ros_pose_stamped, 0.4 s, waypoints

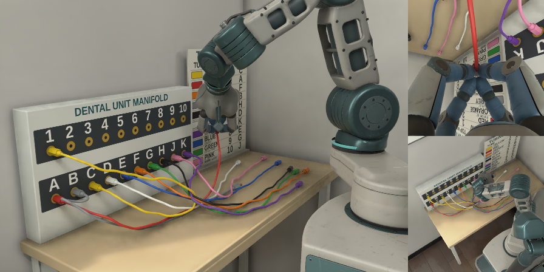R 521 -121 1001, 41 -57 -71, 86 0 50, 4, tips 0 -14 155, 16 0 156, 0 9 153, -9 0 153. Camera -70 745 1212, 58 -79 -23, -81 -59 -1
pose: {position: {x: 0.5205, y: -0.1212, z: 1.0006}, orientation: {x: 0.706, y: 0.596, z: -0.030, w: 0.381}}
gripper: {position: 0.0041}
thumb: {thumb_x: 0.0000, thumb_y: -0.0144, thumb_z: 0.1552}
index: {index_x: 0.0163, index_y: 0.0000, index_z: 0.1561}
middle: {middle_x: 0.0000, middle_y: 0.0087, middle_z: 0.1529}
ring: {ring_x: -0.0086, ring_y: 0.0000, ring_z: 0.1525}

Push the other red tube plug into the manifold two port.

pose: {position: {x: 0.5076, y: 0.0166, z: 1.0419}, orientation: {x: 0.568, y: 0.729, z: 0.048, w: 0.380}}
gripper: {position: 0.0000}
thumb: {thumb_x: 0.0000, thumb_y: 0.0049, thumb_z: 0.1435}
index: {index_x: -0.0157, index_y: 0.0000, index_z: 0.1340}
middle: {middle_x: 0.0000, middle_y: -0.0148, middle_z: 0.1356}
ring: {ring_x: 0.0144, ring_y: 0.0000, ring_z: 0.1362}
